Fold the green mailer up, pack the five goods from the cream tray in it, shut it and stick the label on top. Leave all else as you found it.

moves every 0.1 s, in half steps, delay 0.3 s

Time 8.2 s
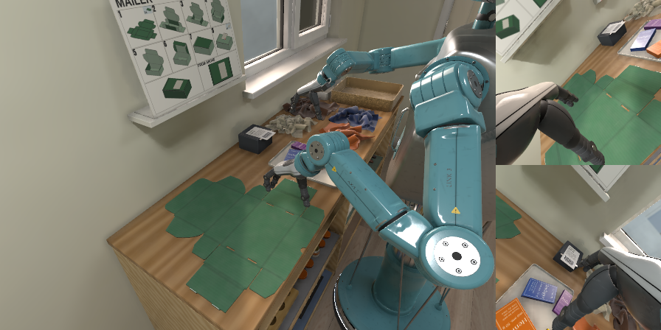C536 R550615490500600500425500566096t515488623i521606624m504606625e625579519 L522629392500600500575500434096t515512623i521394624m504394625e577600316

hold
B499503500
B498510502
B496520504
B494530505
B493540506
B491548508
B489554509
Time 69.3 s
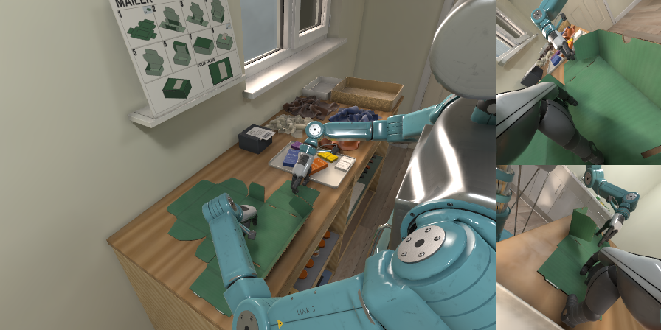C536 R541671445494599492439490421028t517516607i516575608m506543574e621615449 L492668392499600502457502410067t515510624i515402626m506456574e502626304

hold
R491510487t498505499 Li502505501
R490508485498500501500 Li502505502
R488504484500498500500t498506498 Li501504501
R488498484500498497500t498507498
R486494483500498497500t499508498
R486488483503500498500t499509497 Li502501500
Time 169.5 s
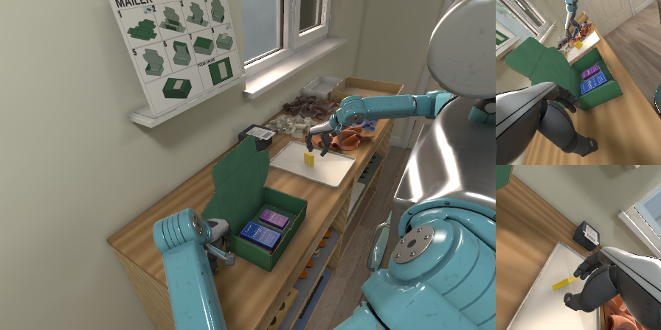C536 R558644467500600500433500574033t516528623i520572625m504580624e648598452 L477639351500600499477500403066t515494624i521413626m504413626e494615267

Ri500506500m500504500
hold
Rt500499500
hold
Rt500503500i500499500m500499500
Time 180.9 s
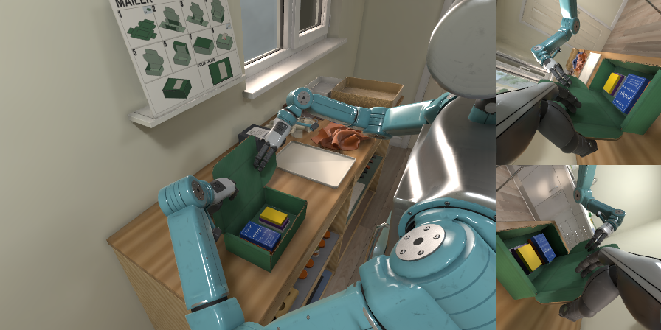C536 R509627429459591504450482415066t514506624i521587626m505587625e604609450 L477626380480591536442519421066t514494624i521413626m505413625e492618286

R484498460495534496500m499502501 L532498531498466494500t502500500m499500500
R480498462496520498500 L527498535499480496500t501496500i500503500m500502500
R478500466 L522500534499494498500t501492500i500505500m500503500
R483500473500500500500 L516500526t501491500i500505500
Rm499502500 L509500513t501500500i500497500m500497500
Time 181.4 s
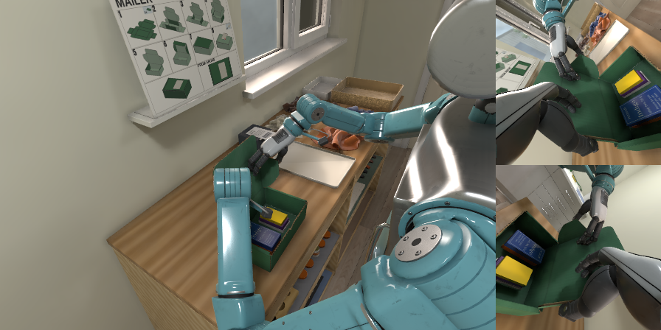C536 R508626420470594518418484445066t515506624i521587626m504586625e603613448 L485626385471594521482516403067t515495625i521413626m504414625e496622292

R498500497t502503500m500502500 Lt501502500
Rt502503500m500501500
Lt502501500
Rt502503500
Rt501503500i500499500m501499500 Lt502500500i500501500m500502500
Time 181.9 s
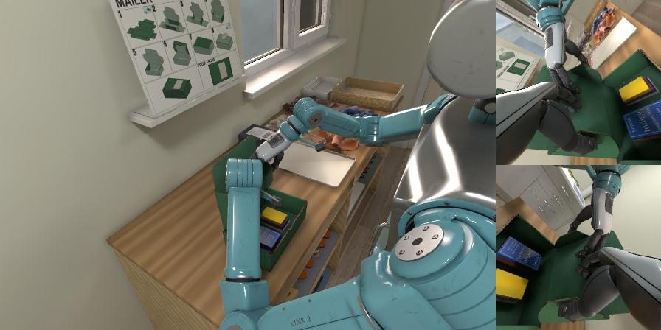C536 R505626415470594518417484447068t515505624i521587626m503588625e598614445 L488626390471594519485516402065t514494625i521414626m504414625e497622297

R507500507500498500500t500502500i500496500m501495500 L495500489500502500500t501500500i500504500m500505500
R517498520500494500500t500501500 L488498477501506502500
R527462535501490502500i500496500m500495500 L479464461501510502500i500504500m500505500
R531420547501486502500t500504501i500499500m500499500 L472422454503514500500t500499500i500500499m501500500
R525424549486496500500t500515499i499493499m500497499 L465424458507504485500t500493501i500503500m500501500e474472481
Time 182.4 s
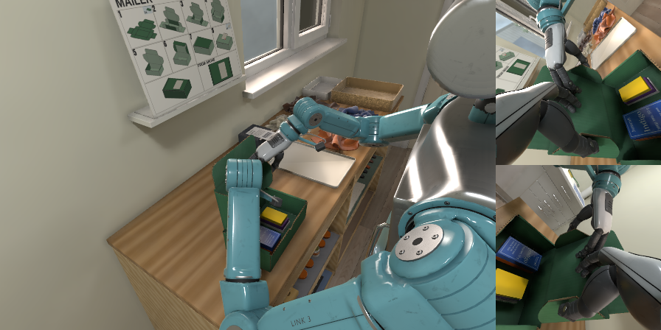C536 R505626415470594518417484447066t516506624i521586626m504587625e599614445 L488626389472594519484516402067t515496624i521414626m504415625e497622297

R517462547463512497500t501527497i499485498m500493498 L464460467513490466500t501482499i500509499m500505499
R511492546449522497500t501530494i499481497m500490498 L461490474515480452500t501472497i499517498m500509498
R508498546444524498500t499494501i500503501m500500501 L461498474517476448500t500502499i500501500m500501500
R510500545446524497500 L463500475519474447500t499506500i500494501m500497501
R509500543446524497500t499481503 L464500474520474449500
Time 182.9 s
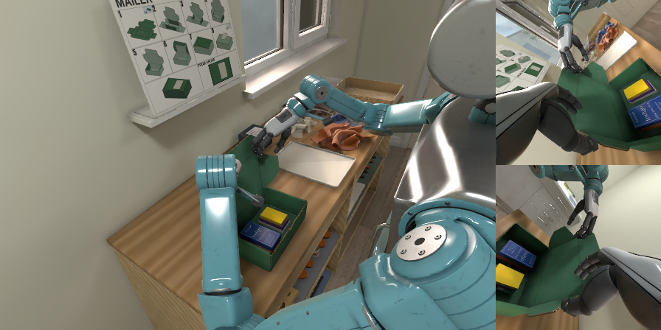C536 R511613425469595507419477446045t516519624i521577625m504580624e605607452 L481613379482595526483523404056t515490625i521419625m504419625e492618290

R509502543445524495500 L464500474518476450500
R510504542445524495500 L464502474518476450500
R504514536446524500500 L466514483520476449500
R494528529447522501500 L472528495521478450500
R475554513445520505500 L478554518527480451500
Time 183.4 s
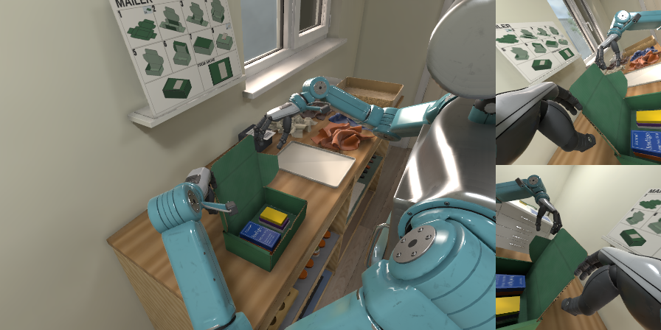C536 R514613436469587463409461485051t515514624i521580626m504580625e614612450 L472613372521587544522539411052t515487624i521420626m504420625e498624282

R459576497447520508500 L485576538529480455500e566552537
R470564479461518504500 L508562536519482464500
R494528465478516494500 L532528521504486478500
R506504454488514487500 L544504513492488486500
R501502453491512484500 L543502516490488485500
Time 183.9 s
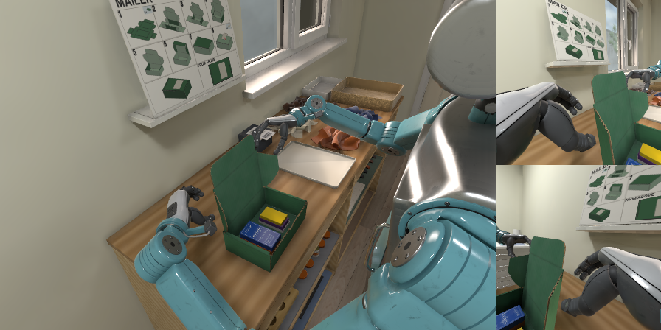C536 R509622439458563434411459519051t515513624i521580626m504580625e615622442 L467622375543563565553541426053t515487624i521420626m504420625e509633285

R490504458491510487500 L535502524490486485500
R486504466491512487500 L527504527491488487500
R489502478 L517502520494492492500t502500501
R495500489498504497500t502500500
hold
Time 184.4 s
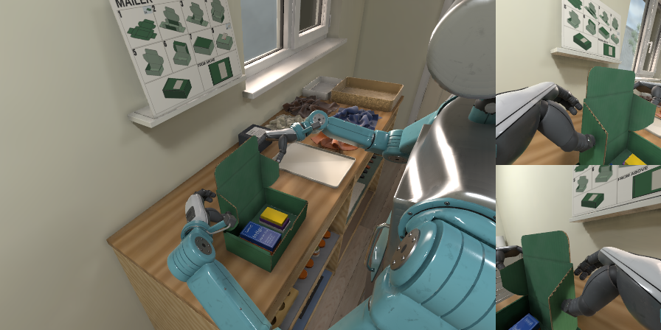C536 R507626428455557431411473536052t514513624i521580626m504580625e618626439 L477626382545557569569527433052t514487624i521420626m504420625e518638287

hold
Lt502500500
R499502496499502498500t502505500i500495500m500495500 L503504505499498498500t501496500i500504500m500505500
R497510485497506495500t501511500i500490500m500490500 L513512511497492495500t501490500i500510500m500510500
R493516476494512492500t501512500i500487500m500488500 L519514516494488492500t500488500i500512500m500512500
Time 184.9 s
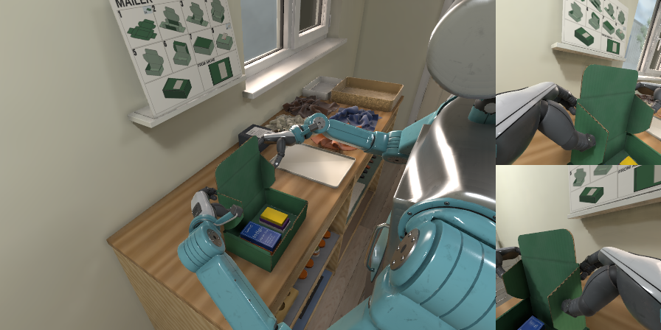C536 R506626426455557432411476539052t514513624i521580626m504580625e618626439 L478626383545557569571524434052t514487625i521420626m504420625e518638288

R485512476495514493500t500507501i500487500m500488500 L515510521495486493500t500501500i500513500m500512500
R483504483498514497500t500495500i500499499m500488500e490508490 L509504523499488496500i500510500m500512500
R486500488500510500500t500501500i500497499m500500499 L507500517502490499500t501497499i500502499m500504499e513504508
R496498488502506503500t502513497i500494498m500500499 L510498507502492503500t502487498i500501499m500498499e511504495
R505500489504504509500t501508499i500495499m500504499 L512500499506496508500t502484498i500502499m500497499
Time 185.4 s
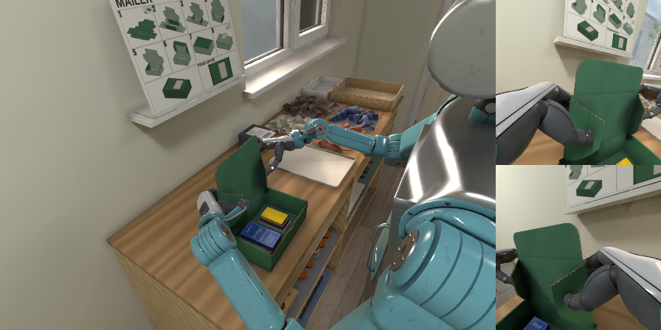C536 R504628422451557434414482548029t514522625i521567626m504565626e617628436 L481628388541557571578518440033t514483625i521434626m504435626e522640291

R512502489509502516500t501507499i500493499m500499500 L515502494510498515500t502487498i500504499m500499500
R520506486515500524500t500504500i500492499m500498500 L521504488516500523500i500506499m500502500
R527508483521500529500t500505499i500492498 L527508483519500530500t500493499i500508498m500503500
R532512480523500533500t500508498i500492498m500497499 L530510481522500534500t500493499i500508498m500503499
R531516478523500535500t500509498i500491498m500497499 L532514480523502535500t500492498i500509498m500503499
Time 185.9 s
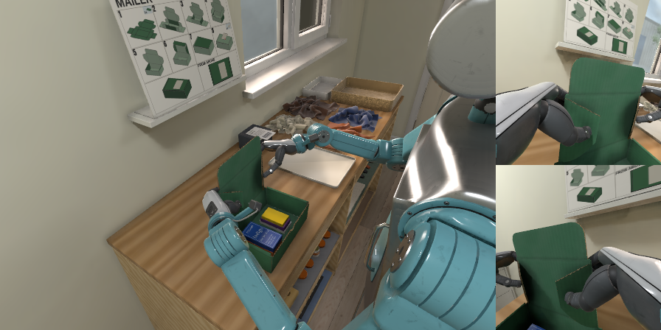C536 R504628420444556438418473549024t515526624i521565625m504565625e619630434 L484628388534556575578527444022t515471623i521434625m504435625e526641289

R530518476524498537500t500509498m500497499 L532520480524502537500t500492498i499509498m500503499
R526522479523500535500i500492498m500497500 L529522482524502534500t499492498i499509498m500503500
R523524488520502528500t499507498i499491497m500497499e512432572 L523522484521500529500t499492498i499509497m500503499e489482439
R520524493516502523500t499507498i499491497m500497499e502452548 L517524486515498524500t499492498i500509497m500503499e512494472
R519520492516500523500t499507498i499490496m500497499e496476522 L513524488514498522500t499492498i500510497m500503499e551512510
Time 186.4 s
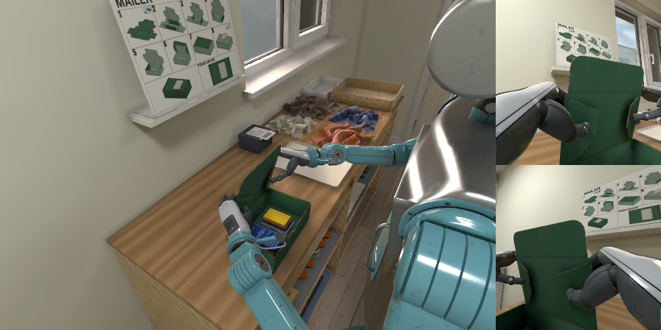C536 R512631414428547449431439540012t516533623i521559625m504561624e633629433 L491631383518548586564561453011t517465622i521439624m504439624e535643275

R516518491515498521500t498507498i500490497m500497500e495490511 L513520491514500522500i500511497m500503500e574522535
R513518493513498518500t499508498i500489496 L510518493511500519500t498492497i499513496m500503500
Rt499509498i500488496m500498500 L503512498507500510500t498490496i499514495m500503499
Rt499511497i499487495m500497499 Lt498488496i499515495m500504499
Rt499513496i499486495m500497499 Lt499487495i499515494
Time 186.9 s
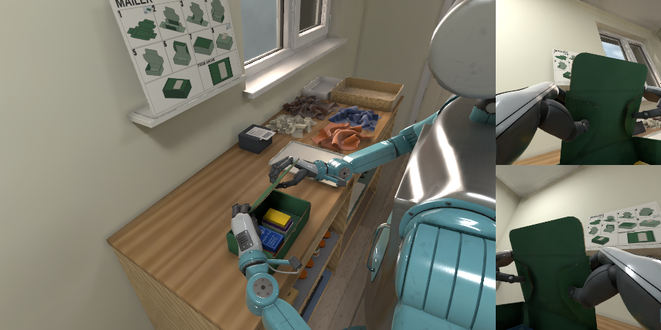C536 R516635412419537455447421530005t516537622i521557624m504557623e634620443 L495635380508538592549579463004t517461622i521441625m504443623e543643270

Rt499514495i499485494m500496499 L498504501t499486495i499516494m500505499
Rt499515494i499483493 Lt499485494i499517493m500505498
R497504502t499516494m500496499 L495504503t499486495i500516494 B499499500
R491502504t498514495i498486495m500497499 L489504505t498488496i500514495 B496498501
R486502505t498512496i498488496m500498500 L483502507498502501500t498489497i501511496m501503499 B493497502
R482500506501502502500t498510497i498490496m500499500 L480502507t498492498i500509497m501502499 B491495503
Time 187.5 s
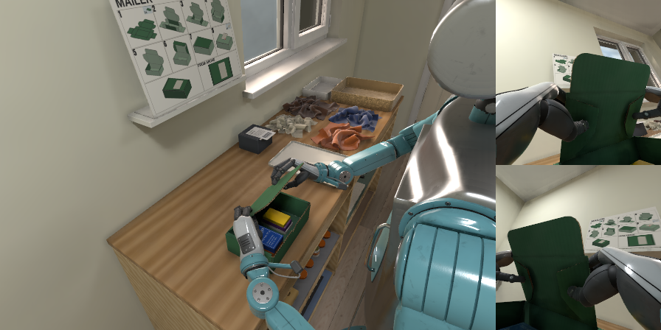C536 R517636412418536456449419529003t516537623i522556625m504553623e634620443 L496635380507536593547581465003t516461622i520443625m504445623e548644273

R477500506t498507498i499491497 L476502507t498493498i500508497 B490494503
R477500506t498505498i499493497m500501500 L477500509500502500500t497494498i499507497 B489494503
R479500505t497504499i500494498 L479500508t497497499i500506498m500501500 B490495502
R483500504t498503499i499495498 L483502507i500505498 B492496502
R488500504i500494498m500501501 L489500505t498499500 B495497502
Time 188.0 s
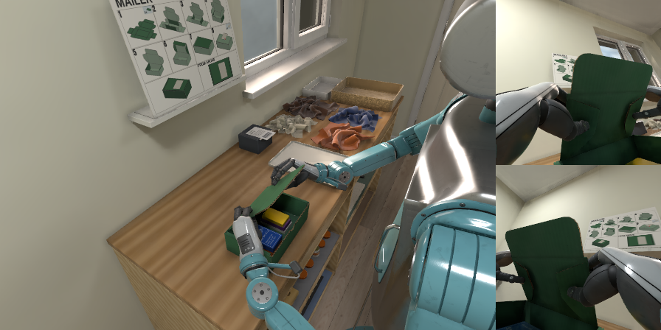C536 R517636412418536456449419529003t515536623i521555625m504553623e634621443 L496636380507537593547581465004t516462623i521443625m505445624e549644274

Li500504498m500500499
Ri500493498 Lm500501499
Rm500499500 Lt499497499
Li499504499
R500502500i499495498 Lt500498499
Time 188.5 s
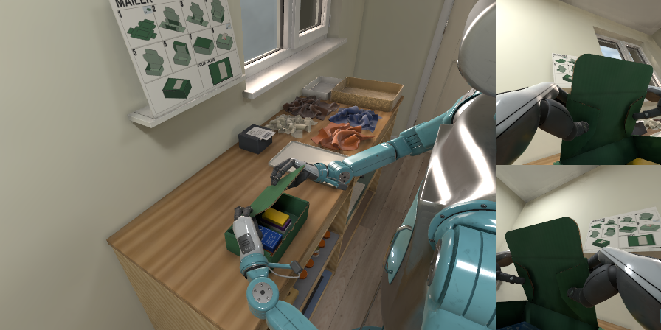C536 R517636412418536456449419528005t515535624i521555625m504555624e634621443 L496636380507537593547581465005t515464624i521443625m505445624e550644275

Rt499504499 Lt500496499i499505499
Rt499503499m500501500
Lm500502500
hold
Lt500497499m500501500
Rt499504499i500494498m500499500 Li500504499
R500500500t499505499i500493498 Lt500499500i500502500
Lt500499500i500500499
Lt500501500i500499500m500499500
Rt499504499i499495498 Lt500502500i500498500m500498500
Rt499503499i499496498m500501500 Lt500503500i500498500m500497500
Rt500501500 Lt500503500i500497500m500497500
Ri500496499 Lt500508500i500491500m500490501
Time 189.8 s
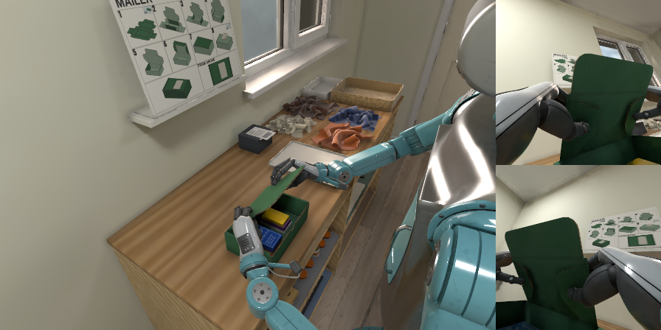C536 R517636412418536456449419528005t515534624i521555626m504554624e634621443 L496636380507537593547581464007t514465624i521442625m505445624e550644275

Lt501515500i500484500m500486501
Lt501522499i500482500m500483501
Lt501526498i500482500m500482501
Lt501525497i500486500m500483500
Rt499501500i500496499m500501501 Lt501519497
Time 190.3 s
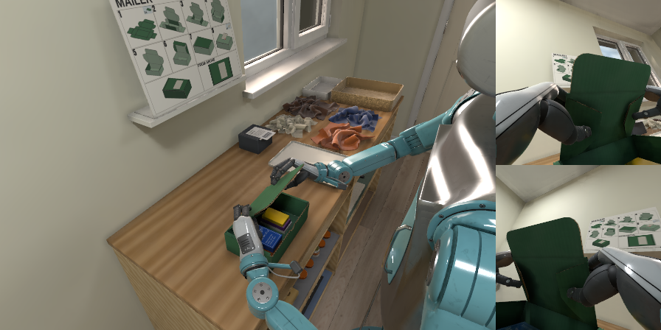C536 R517636412418536456449419528006t515534624i521556626m504555624e634621443 L496636380507537593547581464026t514475625i521433625m505435625e550644275

Lt503511498
Rt499500500i500497499 Lt503503499
Lt502499500
Rt500500499 Lt499495501
Lt498493501
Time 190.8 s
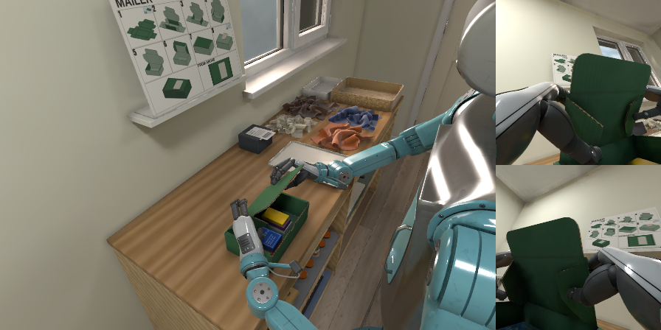C536 R517636412418536456449419528007t515534624i521556626m504555625e634621443 L496636380507537593547581464079t516507621i521413625m505413625e550644275

Ri499497499m500501500 Lt498491501
Rt500502500i499496499m500500499 Lt498490501
Rt500506499i499492497m500499499 Lt499491501
Rt501509498i500490496m500498499 L487492475
L465478429t499497500
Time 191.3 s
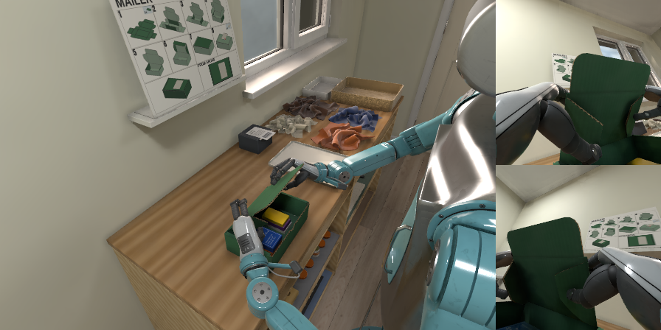C536 R517636412418536456449419528009t515532624i521557626m504556625e634621443 L496636380507537593547581464073t516501622i521413625m505413625e550644275

Rt500506499i500492498 L457474420496498498500
Rt500504499i499494498 L469476456491494497500t500500501
L483484493487492495500
Rt500502500i499495498 L488486504487490495500
Rt499501500m500501501 L488488504487490495500
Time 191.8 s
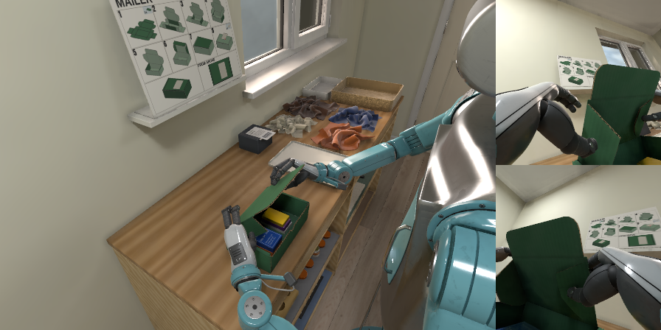C536 R516636412418536456449419528005t515535624i522555626m504554624e634621443 L490632369507537592547580464066t515493623i521413625m505413625e548642268

Rt499500500i500496499 L488486504484490494500e435456455
Ri500497499 L490478507485492496500e466482490
Rm500501500 L485468510481488494500e523530550
Rt500500499i500497499 L477470513473480489500e541552591
Ri500497499 L473474514466474487500e524542605
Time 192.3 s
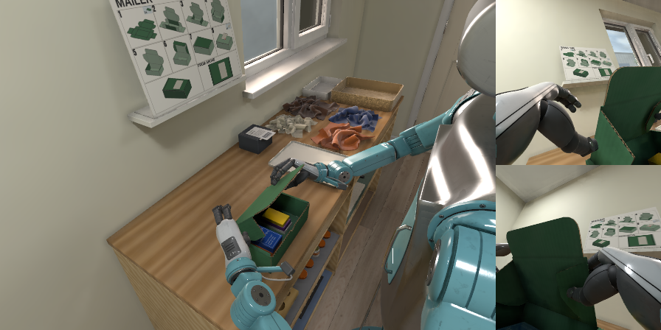C536 R517636412418536456449419528006t515534624i521556626m504555625e634621443 L486629368502549587554573458066t515494624i521413625m505413625e534633256

Rt500501500i500497499 L485472520461472486500
Rt500503500i499494498m500499500 L501466529454470483500
Rt500507499i499492497m500498499 L518466536450466481500e436482615
L527468539449466482500e404456601
Rt499502499i500495498m500501500 L530472540449466482500e391432600
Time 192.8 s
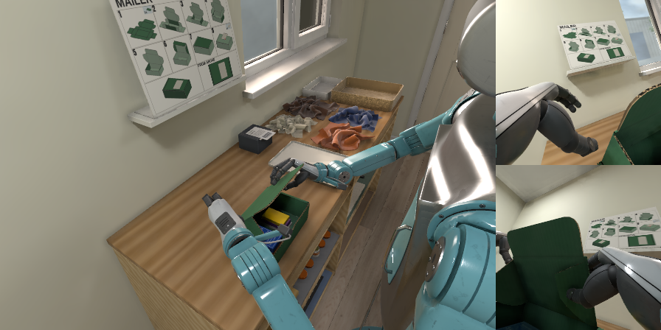C536 R516636412418536456449419528009t515533624i522557626m504556625e634621443 L482622372494569572568556452066t515494624i521413625m505413625e537641276

Rm500501501 L531474537453468484500e403418602
L529480531465476488500e437432581
L526488523478486493500e472456558
Ri499494498 L529492524487494495500e489470547
Rt500503499m500499499 L538484537491498497500e438426523
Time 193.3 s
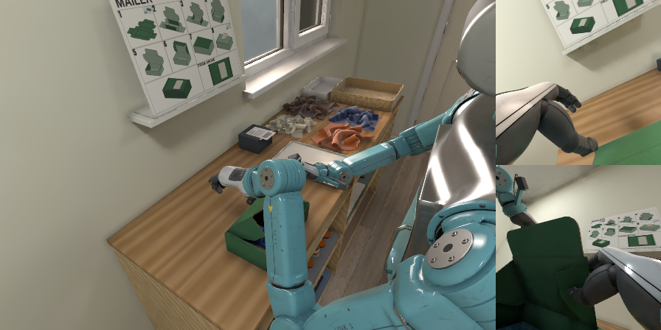C536 R516636412418536456449419528006t515534624i521556626m504555625e634621443 L488615381491594534588523458066t515494624i521413625m505413625e516629304

L531490530489494495500e392370495
L520498515485490493500e406364495
Rt500504500i500493498 L530498523482488488500e446368530
Rt500505499i500492497 L557490548476484487500e479354575
L572486562473482489500e513354600
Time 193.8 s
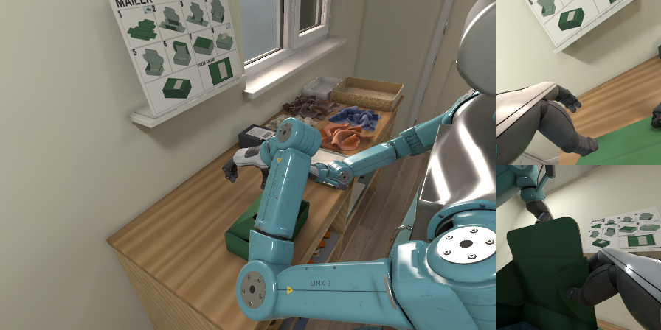C536 R516636412418536456449419528006t515534624i521556626m504555624e634621443 L496612388493598520592514463066t515494624i521413625m505413625e501610313

Rt500503499i499494498 L577502558481486494500e536394590
Rt499502499i499495498 L575522548e540438568
Rt499501500i499496499 L551524528e525472536
Rm500501501
L504502502t500501500
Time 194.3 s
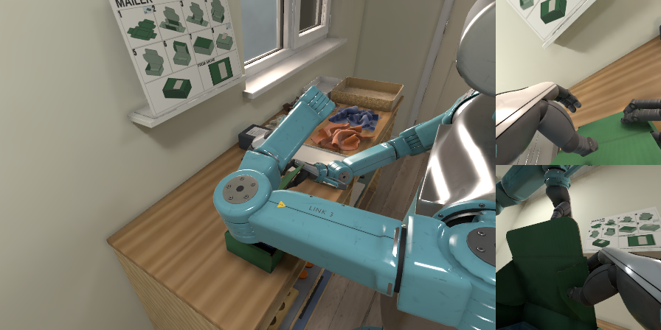C536 R516636412418536456449419528005t515535624i522555625m504554624e634621443 L511611399499600500597501475066t515494624i521413625m505413625e498577331

Lt500502500
Rt500501499i500497499
R495498503489500491500t500501500i500499500 Lt500503500
R490494510463498472500t500501500i500499500
R486494515444498458500t499500500i500501500m500501500
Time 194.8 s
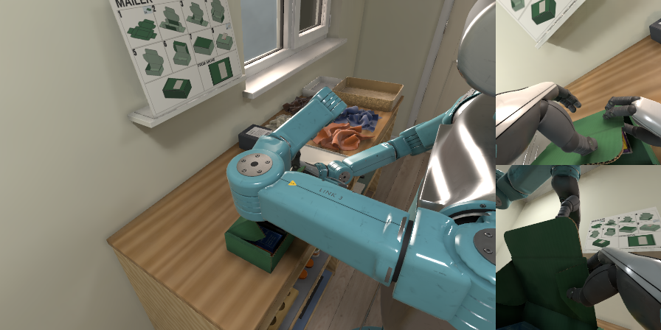C536 R517636412418536456449419528007t515533624i521555626m504555625e634621443 L517614402500600500597500475065t515493624i521413625m505413625e501573336

R483494514438498453500t500499500i500503500m500502500
R485498513437496451500t500500499i500504500m500503500e500560437 Lt500504500
R490506514431496446500t500500499i500504500m500503500e486550444
R490514517422498437500t501496499i500511500m500509500 Lt499504500
R490520514423498439500t502491499i500515500m500513500
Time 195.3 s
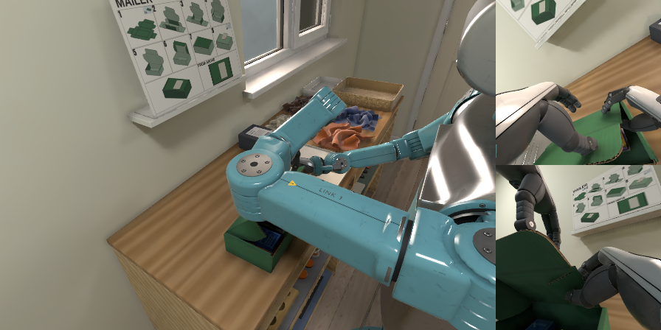C536 R514635414433538436426461554014t514528625i521556625m504557625e635627436 L517614402500600500597500475066t515493624i521413625m505413625e501573335

R493520507431498446500t502485499i500518500m500513500 L500502500
R498516501450498459500t503480498i500518500m500520500
R502512499467498474500t504478498i500517500m500517500
R502506499484500487500t504482498i500511500m500518500
R500502500494500495500t504488498m500515499
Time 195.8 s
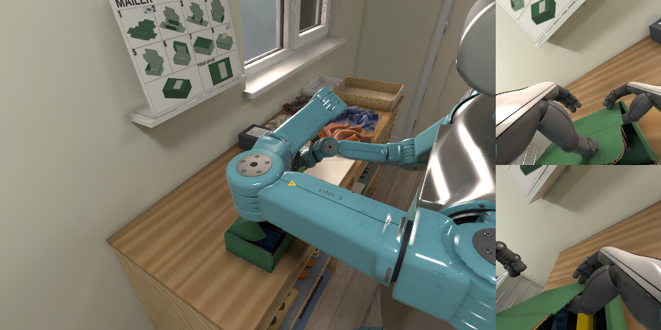C536 R513638415449521417423531555043t513515624i521574626m504571625e629630433 L517614402500600500597500475067t515495624i521413625m505413625e501573335

Rt505496499m500505500 Lt500501500
Rt504501500m500498500
Rm500495501 L508512494e499496498
Rt502504501m500496500 L518526487e499492498
Rt503507501 L520538486t500501500e499492498
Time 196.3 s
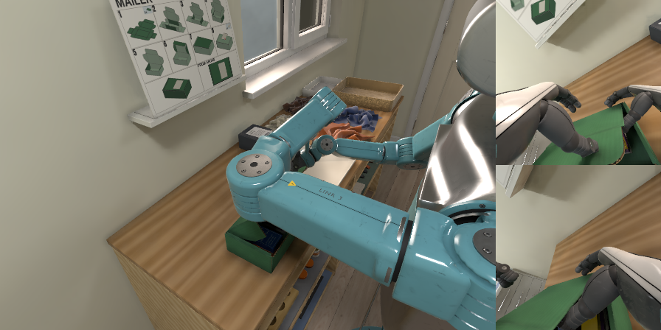C536 R513639415451517414425543551081t516494622i521587626m504593625e627629434 L517614402500600500597500475068t515495624i521413625m505413625e501573335

Rt502508502 L518544487e500492500
Rt503509502i500497500 L512548492e501492502
Rt504516502i500491500m499493500 L507550495e502494503
Rt505523500i499487499m499490499 L500548500505500507500e503502505
Rt506520500i500491499 L495546503509500513500t498503500e505512507
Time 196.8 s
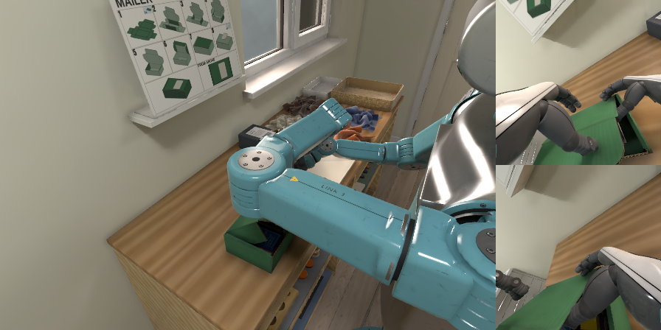C536 R513640415451517414425542551073t511500623i521587626m505591625e627629434 L521621400500600500597500476066t516493624i521413625m505413625e501571335

Rt506513500i500499500m499493499 L486544507509502513500
Rt506503501i500505501m498495500 L479540512505502511500
Rt506499501i500507501m498496500 L482528510502500506500
Rt505497501i500506500 L492514506t500498500
Rt504496501i500505500m499497500 Lt501496500
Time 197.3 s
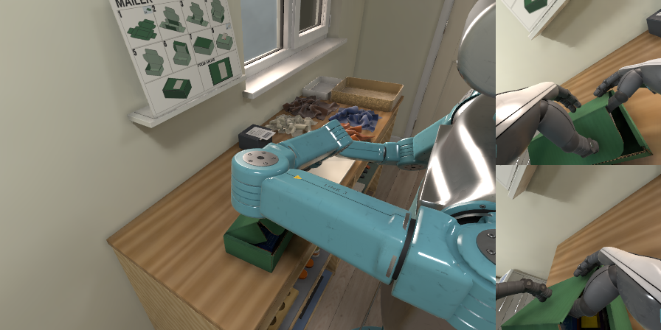C536 R513639415451516415425542551053t510515624i521577625m506589625e627630434 L519632401494600505597507475069t515497624i521413625m505413625e502572336

Rt504496500 Lt501495501
Ri500502500m498498500 Lt501495501
Rt503497500i500502500 Lt501494501
Lt502494500
hold
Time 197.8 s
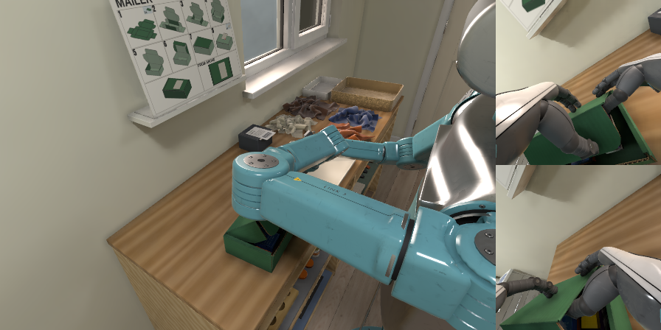C536 R513639415451516414425542551061t512511624i521585626m506589625e627630434 L518634402492600505596509475070t514497624i521413625m505413625e502574336

Rt503498500 Lt502498500
Lt501496500i500503500m499502500
R499504498502498499500 L497504502502496503500t501494500i500505500
R491508497507490507500 L496510501506490508500t501495500i500504500
R485512496512484514500 L496516498509486513500t501497500i500501500m500501500e512528511
R491514494514488520500i500501500 L503524493511488519500t502499500i500498500e514546510
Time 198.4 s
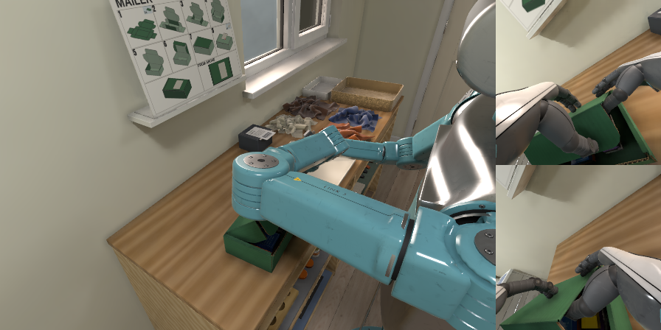C536 R513639415451516414425542551065t512508624i521586626m506589626e627629434 L518634402492600505596509475068t515495624i521413625m505413625e502574336

R503514493515496521500 L509530492514494524500t502500501e517554507
R510516493516500523500 L515534490517498527500i500498500m500501500e520558508
R510518493517500525500 L516536491518500529500t501499500e523560506
R508520494515500526500 L514536493517500527500t501498500
R507516495512500521500 L510528493511498519500t501494500i500502500m500502500e520518515
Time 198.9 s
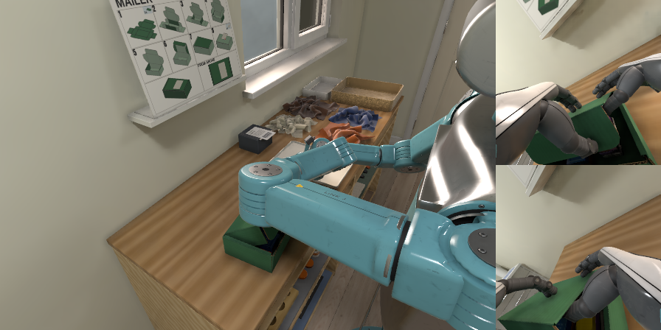C536 R512641414456519412416526548066t513506624i521587626m505588625e625631432 L518638401479597512596523484067t514496624i521415625m504413625e505581338

R503510498506500513500 L504512495495498493500t502493501e499494503
R502506503 L498496497482500471500i500503500m499504500e480482485
R506504513 L489492495478500462500t501495500i500501500
R517504527 L489494495480500465500
R529502553 L493498497490498478500t500499500i500499500
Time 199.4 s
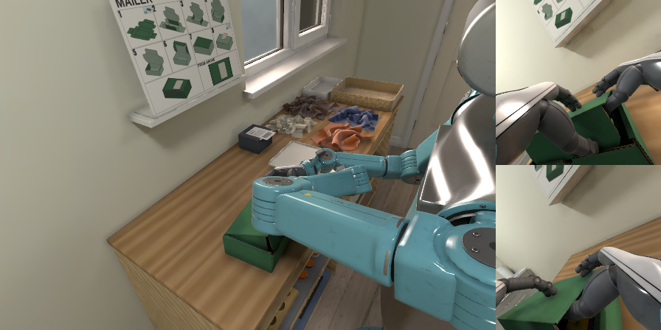C536 R514645413452520415413502550066t513506624i521587626m505588625e628636424 L521644399464591520591539486068t514496624i521415625m505411625e509589341

R539498570t502502501i500499500 L498504497496498491500t500501500m499503500
R546488580 L498508497497498495500t500502500i500498500
R550478582506504498500t501499500i500501500 L495510493495500493500t500499500i500498500m499501501
R553474573524514500500 L487516485495500489500t500501500i500497500m499501501
R555474562542522500500e578468528 L485518481491498484500t500501500m499501501
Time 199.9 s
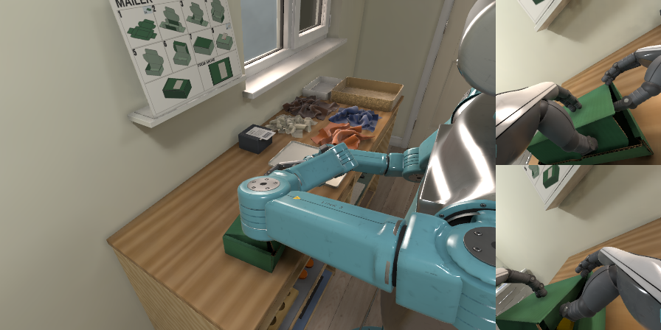C536 R519645423452520415413502550066t514507624i521587626m504588626e631635426 L520642398485599509597516483064t515492625i521416625m505412625e504586336

R481508476488494501500e475508493 L506494505502500503500
Re439522482 L512490514
Rm500501500
hold
hold
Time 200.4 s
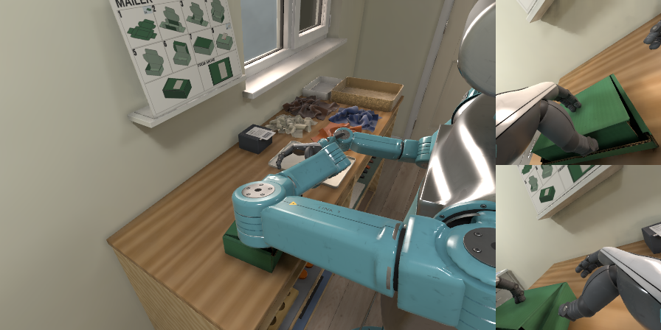C536 R528642436447529421417497555066t515506624i521588626m504587625e639630431 L519643397489599505598511483066t515494624i521413625m504412625e503587334

R547480550539520500500 L499504491489498481500
R588462595573538500500 L497510482479498463500
R584458597577538502500 L502510482483500468500
R549476578560528502500 L506512484490500482500
R522492577553524502500 L502516492494500492500
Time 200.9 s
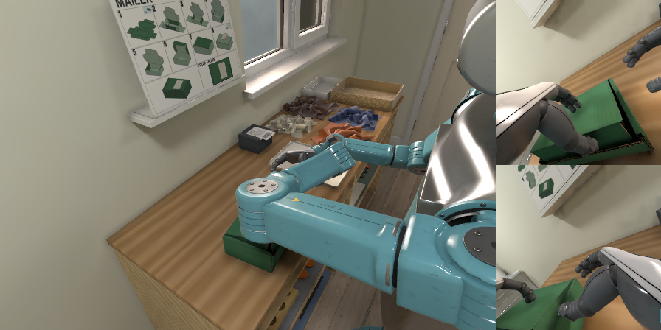C536 R527642436446530421417496556067t515506624i521588626m504588625e639630431 L519643397492600504598509483066t515494624i521413625m504413626e503587335

R512498584551526503500 L502516496497500495500
R510502588551526503500 L503518498498500497500
R507504588550526502500 L503518498
R506506589550526502500 L502516499
R506506589550526502500 L500512500
